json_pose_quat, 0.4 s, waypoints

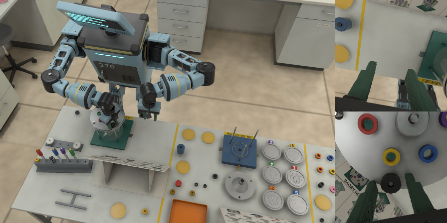R 411 66 216, 0 0 -100, -94 35 0, 42. L 389 283 314, 1 0 -100, 0 -100 0, 45. Base. Camera 1203 547 1539, -58 -12 -81, -21 98 0
{"right": {"position": [0.411, 0.066, 0.216], "rotation": [0.000, -0.568, 0.823, -0.001], "gripper": 0.042}, "left": {"position": [0.389, 0.283, 0.314], "rotation": [0.001, 1.000, 0.002, 0.003], "gripper": 0.045}, "base": [0.000, 0.000, 0.000]}

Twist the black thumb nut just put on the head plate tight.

{"right": {"rotation": [0.000, -0.557, 0.831, -0.001], "gripper": 0.019}}
